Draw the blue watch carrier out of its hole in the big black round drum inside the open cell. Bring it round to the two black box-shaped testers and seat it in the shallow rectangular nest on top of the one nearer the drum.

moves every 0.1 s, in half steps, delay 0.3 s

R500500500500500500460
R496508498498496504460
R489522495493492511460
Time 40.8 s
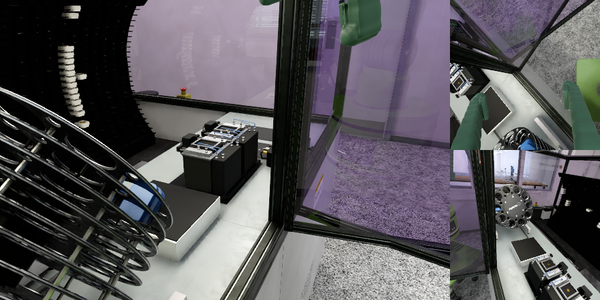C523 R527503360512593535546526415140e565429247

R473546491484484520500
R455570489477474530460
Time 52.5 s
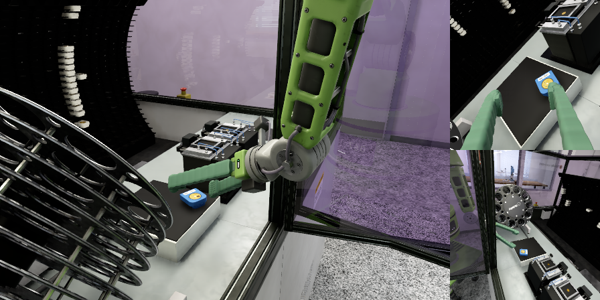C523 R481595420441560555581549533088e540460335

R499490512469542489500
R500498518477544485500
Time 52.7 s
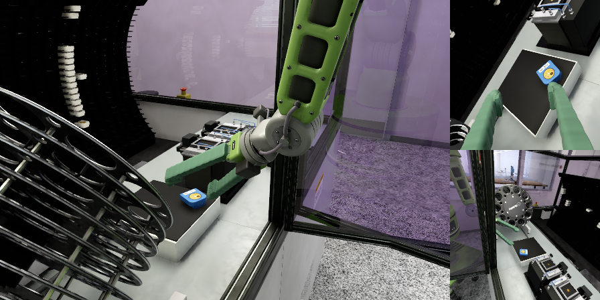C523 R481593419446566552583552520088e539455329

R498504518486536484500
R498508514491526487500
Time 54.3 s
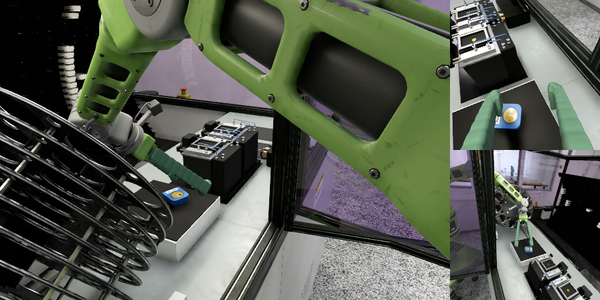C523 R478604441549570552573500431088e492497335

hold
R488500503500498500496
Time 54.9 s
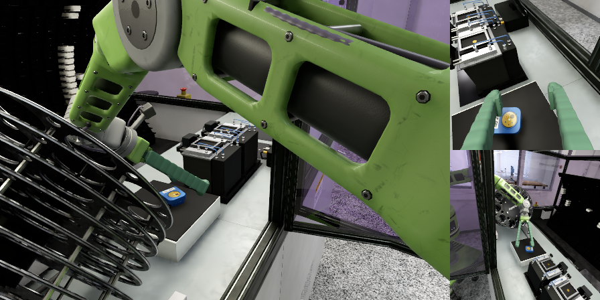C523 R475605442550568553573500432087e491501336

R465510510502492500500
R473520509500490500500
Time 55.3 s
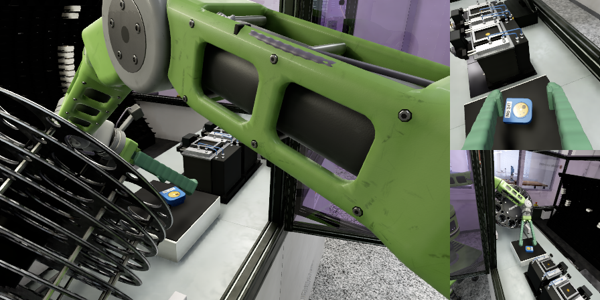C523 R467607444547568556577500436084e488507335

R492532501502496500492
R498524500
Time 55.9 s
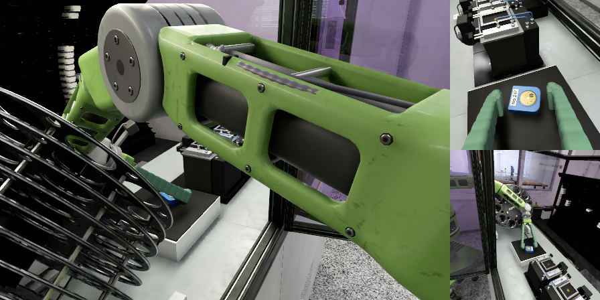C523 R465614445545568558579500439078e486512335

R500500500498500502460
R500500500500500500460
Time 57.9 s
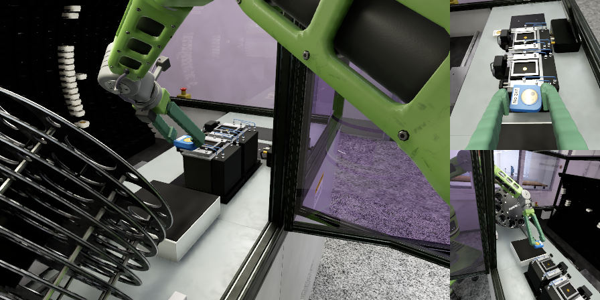C523 R476581467522569569595500470061e505482337

hold
hold
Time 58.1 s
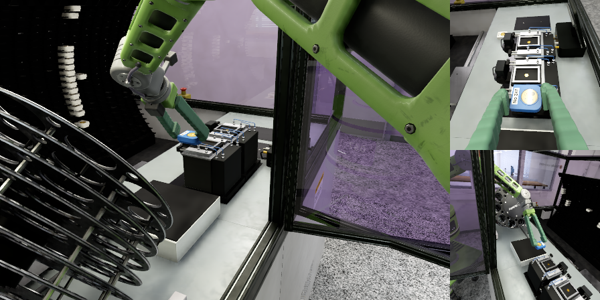C523 R476580469521569570596500471061e507482338

R504498515
R512498534
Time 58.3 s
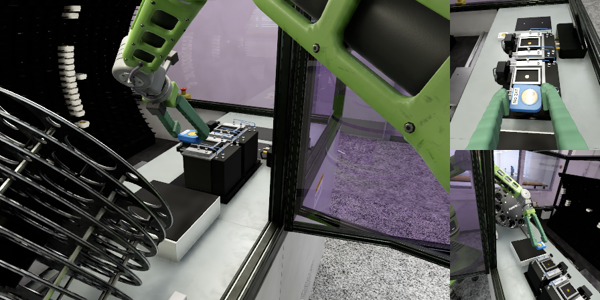C523 R476580469521568570596500472061e507482338

R520500555
R525504567500498502500
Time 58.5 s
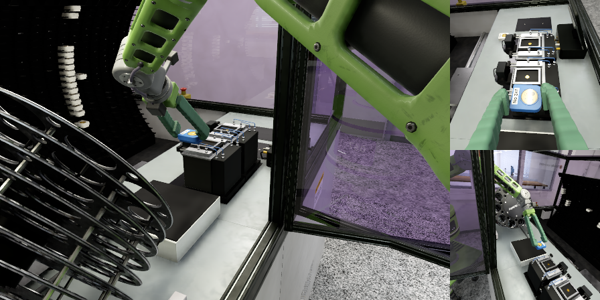C523 R476579470521568570596500472061e507482338

R526510573500496502500
R525518569
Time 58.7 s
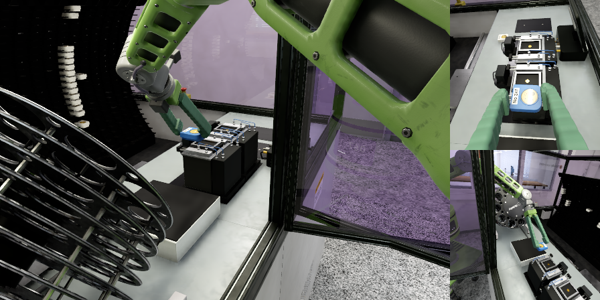C523 R479579477521569569596500471061e508487341

R520532557
R516542540504498500500
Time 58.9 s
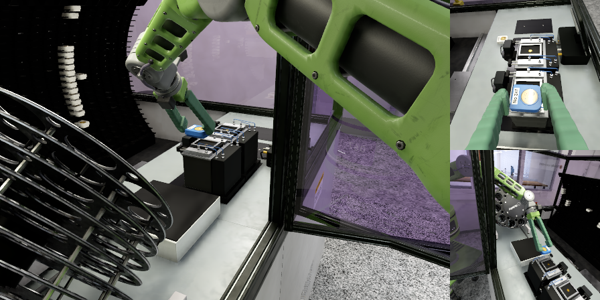C523 R481580483520570569596500472061e510493346

R508538523
R503524508
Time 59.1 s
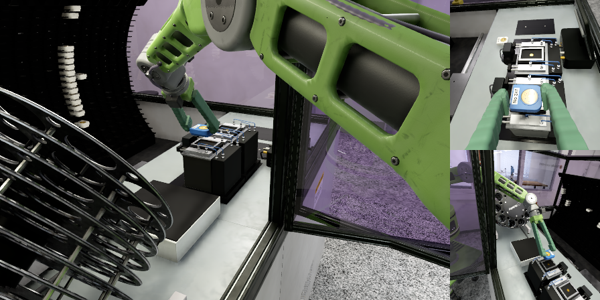C523 R484584489519570569596500473061e511501350

R500512500
hold
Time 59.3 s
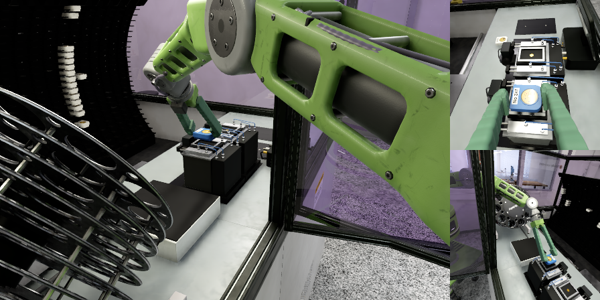C523 R485589493519569570596501474061e511506351

hold
hold
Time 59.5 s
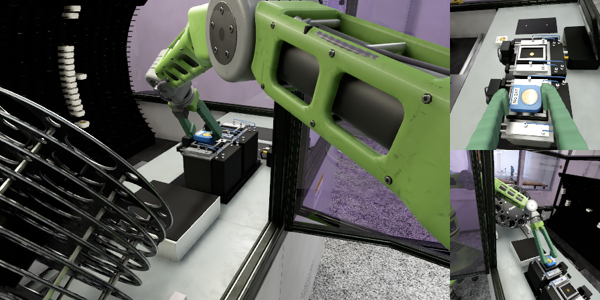C523 R485590493519569570596501474061e511506352

R500502500
R500506500
R500510500
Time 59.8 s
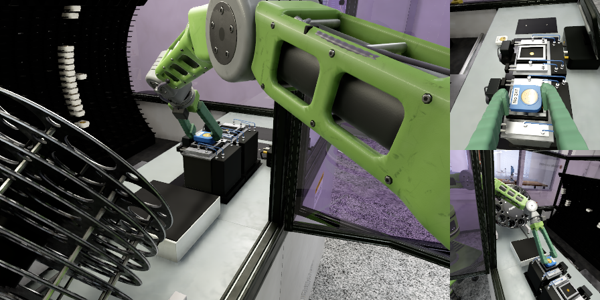C523 R485590492519569570596501474061e511506352

R500510500
R500510500
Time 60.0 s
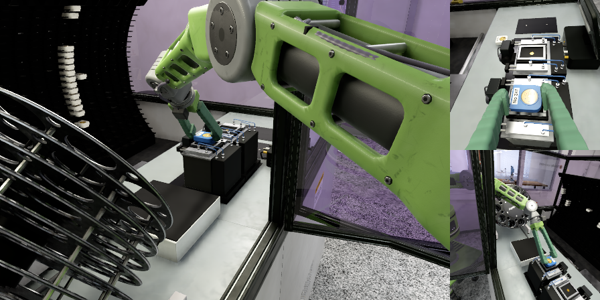C523 R485591492519569570596501474061e511507352

R500510500
R500508500
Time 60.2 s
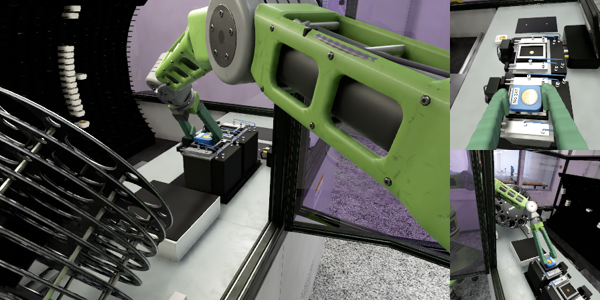C523 R485592492519569570596501474061e511507352

R500508500
R500508500
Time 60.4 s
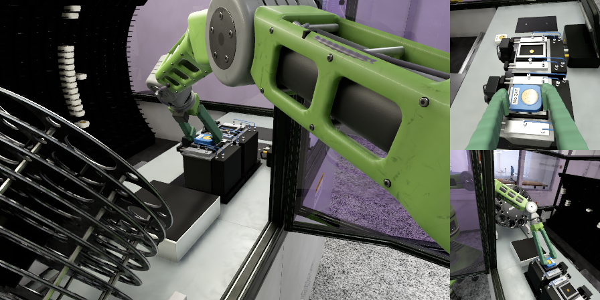C523 R485593492519569570596501474061e511508352

R500512500
R500500500
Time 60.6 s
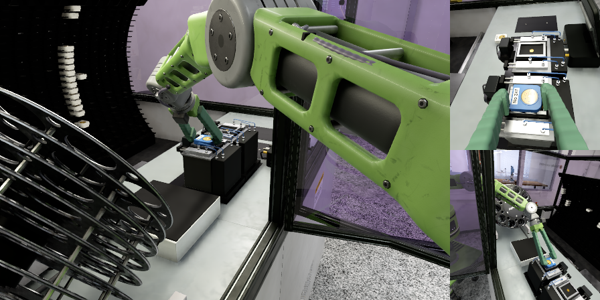C523 R485593493519568570596501474061e511508352

hold
hold
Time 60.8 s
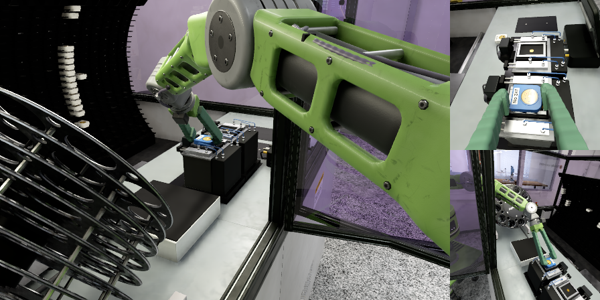C523 R485593493519568570596500474061e511509352

hold
hold
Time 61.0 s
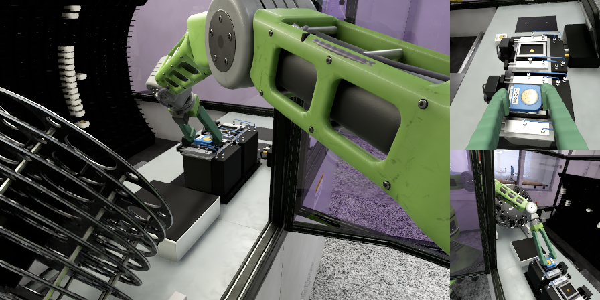C523 R485593493519569570596501474061e511508352

hold
R500502500500500500515
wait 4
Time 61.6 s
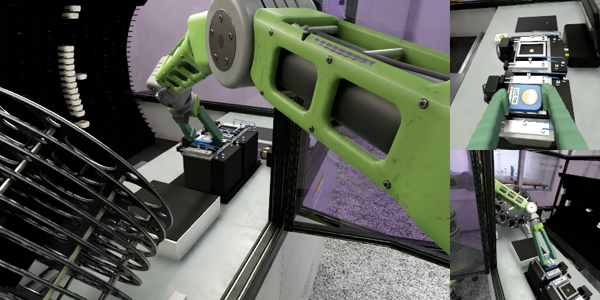C523 R485593493519569570596501474061e511508352

hold
hold
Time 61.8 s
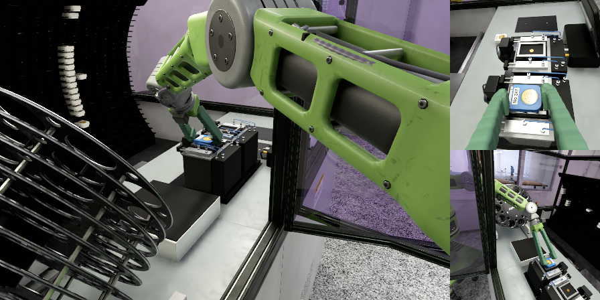C523 R485593493519569570596501474071e511508352

hold
R500496500500500500514
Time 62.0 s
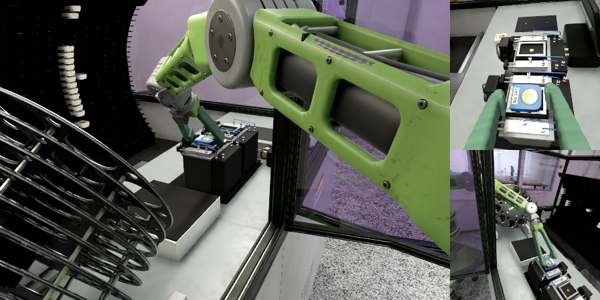C523 R485593492519569570596501474076e511508352

R500484498
R499466494498500500500
R496444479490500501500
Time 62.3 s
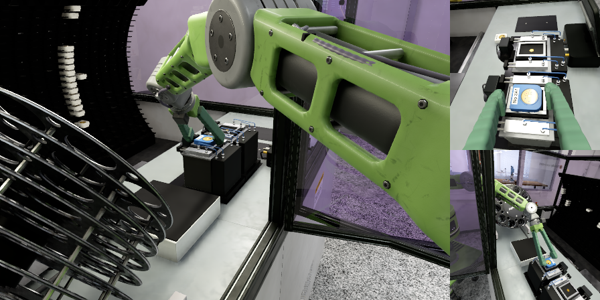C523 R485593493519569570596501474076e511508352

R496430463483502504500
R494432447479502506500
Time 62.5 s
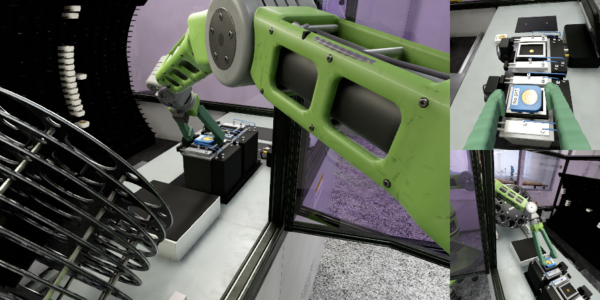C523 R485591492519569570596500474079e511506351

R491442439479502504500
R492460447484502502500
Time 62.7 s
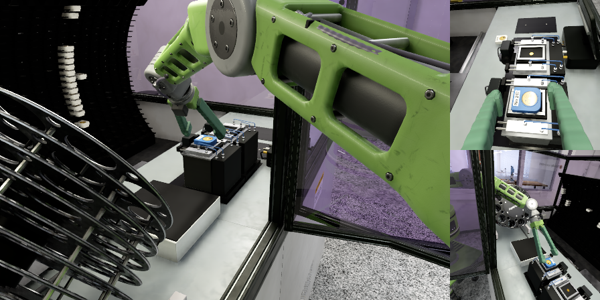C523 R484584490518572567596500473090e512500350

R494478461488502503500
R498492480
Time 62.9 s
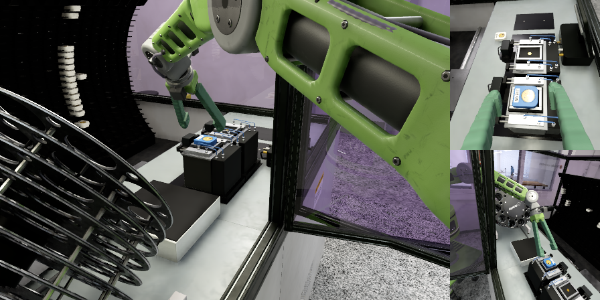C523 R484577483517577562596500473090e513493347

hold
hold
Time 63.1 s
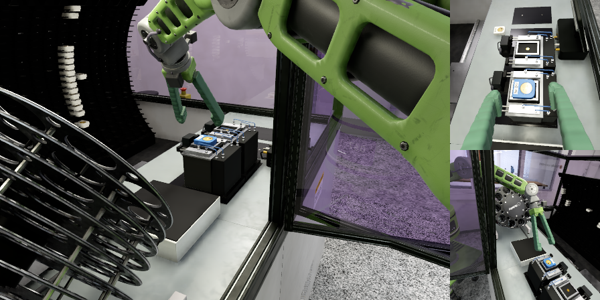C523 R483573478517580558596500472090e513489346

R500500500
hold
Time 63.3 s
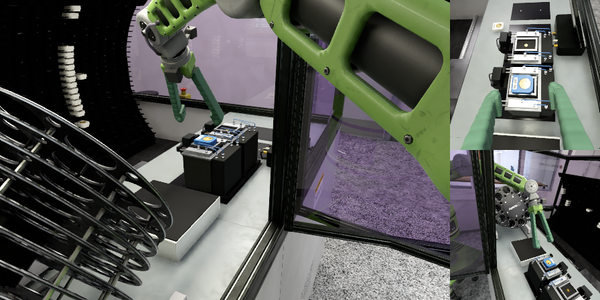C523 R483572476516581556596500472090e513489346

hold
hold
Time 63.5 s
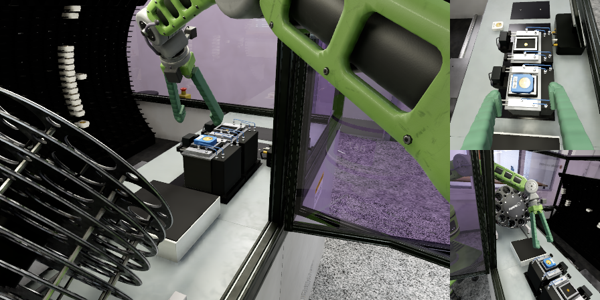C523 R483572477517581556596500472090e513489346

hold
hold
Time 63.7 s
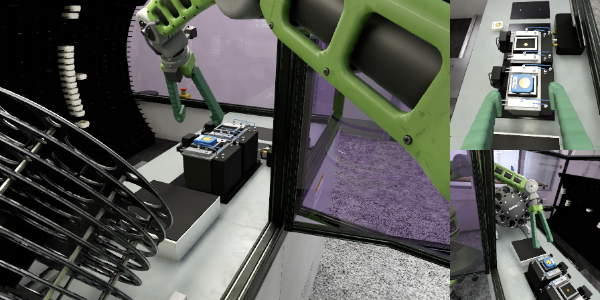C523 R483572476517581556596500472090e513489346

hold
hold
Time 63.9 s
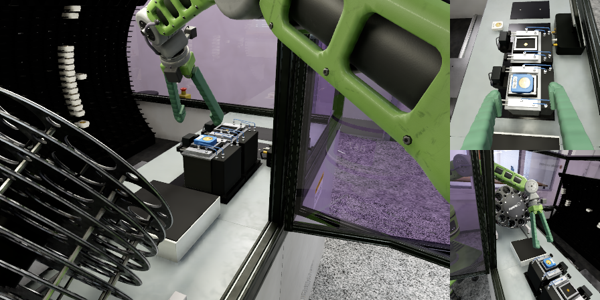C523 R483572476517581556596500472090e513489346

hold
hold
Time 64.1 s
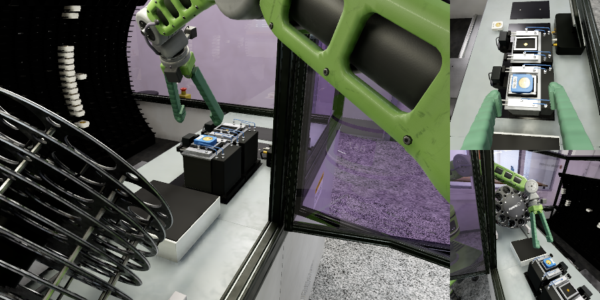C523 R483572476517581556596500472090e513489346

hold
hold
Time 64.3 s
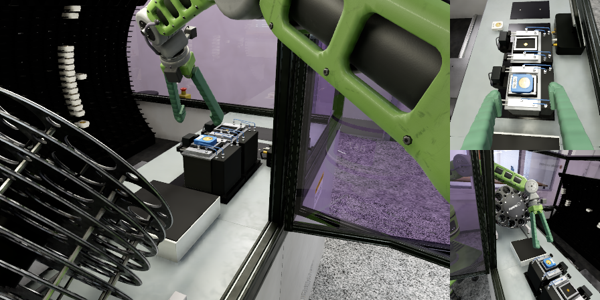C523 R483572476517581556596500472090e513489346

done
